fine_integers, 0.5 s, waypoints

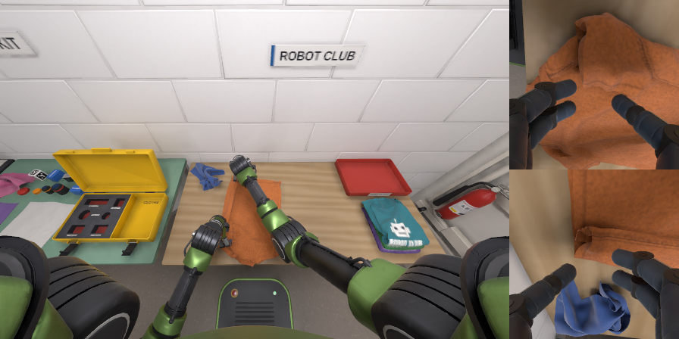R 666 100 91, 17 17 -97, -99 0 -17, 34, tips 0 -26 145, 12 25 147, -12 25 147. L 337 122 86, 4 -17 -98, 99 15 1, 34, tips 0 26 145, 12 -25 147, -12 -25 147. Base. Head 0 52. Camera 106 1 856, 62 0 -79, 0 -100 0
66557,9964,9097,-20590,20372,24,3415,0,-2622,14541,1151,2541,14677,-1151,2466,14681,33721,12226,8559,19513,22770,-1567,3386,0,2596,14538,1151,-2516,14678,-1152,-2484,14669,0,0,0,13,9076

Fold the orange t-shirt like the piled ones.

65363,10783,2330,-20471,23155,481,3411,0,-2661,14545,1151,2564,14682,-1151,2475,14675,35488,11966,2162,21037,22875,-597,3431,0,2603,14534,1152,-2559,14657,-1152,-2495,14663,24,-3,-1,13,9087
